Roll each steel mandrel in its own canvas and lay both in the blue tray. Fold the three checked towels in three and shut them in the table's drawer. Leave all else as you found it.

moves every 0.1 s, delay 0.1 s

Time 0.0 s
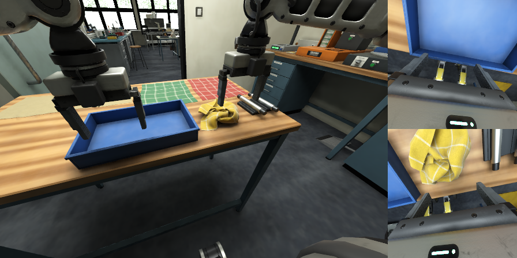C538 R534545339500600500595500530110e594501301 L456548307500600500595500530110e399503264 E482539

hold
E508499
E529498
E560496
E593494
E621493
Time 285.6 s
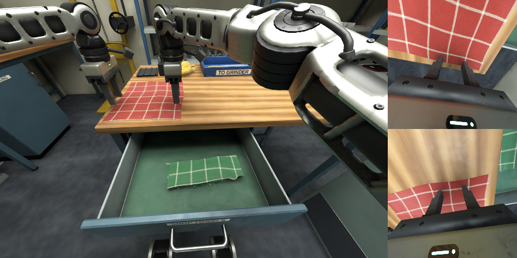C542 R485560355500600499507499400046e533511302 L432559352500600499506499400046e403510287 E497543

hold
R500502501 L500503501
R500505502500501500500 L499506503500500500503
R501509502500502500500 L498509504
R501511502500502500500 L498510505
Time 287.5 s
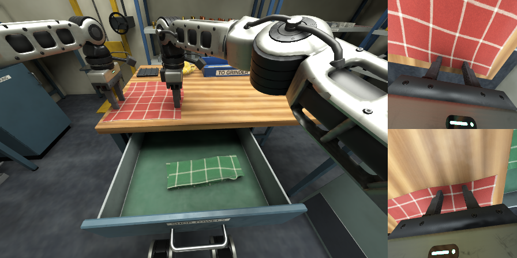C542 R485565356500600500503500400046e534513303 L431565354500600499506499400049e403513288 E497543

R500503500 L500503500
L500504500
hold
hold
hold
L500503500
hold
hold
L500504500
hold
hold
hold
hold
hold
hold
L500503500
hold
L500504500
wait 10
L500503500
hold
L500504500
hold
hold
hold
hold
hold
R500504500
hold
R500503500
hold
hold
hold
hold
hold
hold
hold
hold
hold
R500503500499500500496 L500503500500500500495
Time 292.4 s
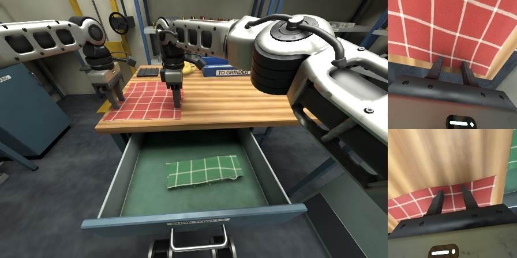C542 R485565356500600500503500400043e534513303 L431565354499600500506500400044e403513288 E497543

hold
R500504500500500500497 L499504500
hold
R500503500
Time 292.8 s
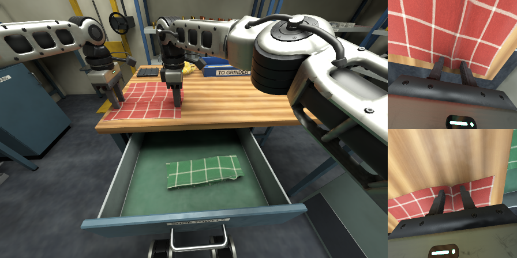C542 R485565356500600500503500400036e534513304 L431565354499600500506500400039e403513288 E497543

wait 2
R500504500
R500504500499500500503 L500503500
hold
R500503500
R500503500500500500497 L499504500
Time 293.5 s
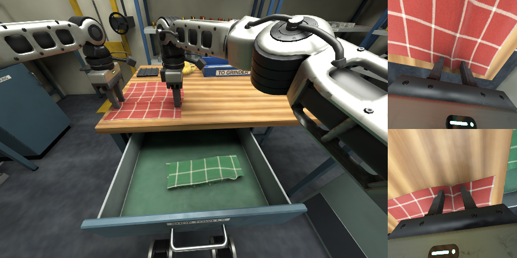C542 R485565356500600500503500400039e534513303 L431565354499600500506500400039e403513288 E497543

R500504501
hold
hold
hold
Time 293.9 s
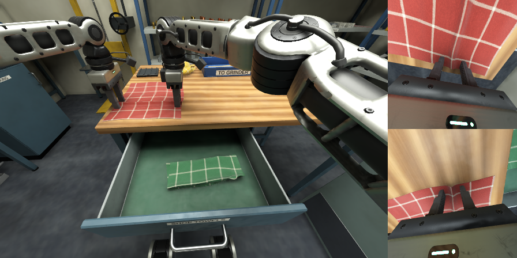C542 R485565356500600500503500400036e534513304 L431565354499600500506500400039e403513288 E497543

hold
R500503500499500500503
hold
R500504501
R500504501500500499497 L500503500
R500504500500500499490
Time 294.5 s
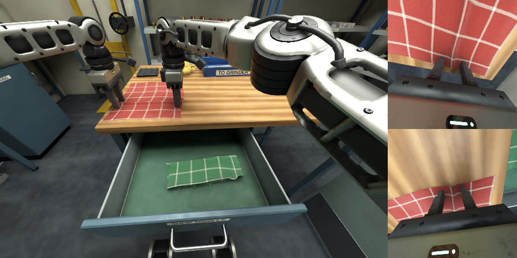C542 R485565356500600499503499400039e534513303 L431565354500600500506500400039e403513288 E497543

R500504500500500500504 L499504500
R500504500499500500509
R500504500499500500500
hold
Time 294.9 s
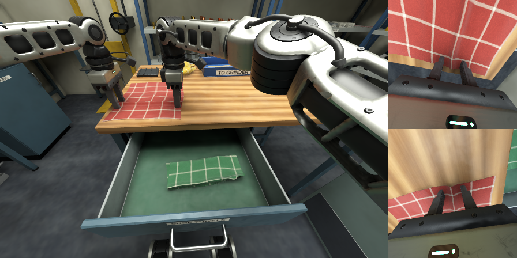C542 R485565356500600500503500400039e534513303 L431565354499600500506500400039e403513288 E497543

hold
R500503500
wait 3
R500504500 L500503500
hold
L499504500
R500503500
hold
hold
R500504500
hold
hold
R500503500
hold
hold
R500504500
hold
hold
R500503500
hold
hold
R500504500
R500504500500500500496 L499503500499499500495
hold
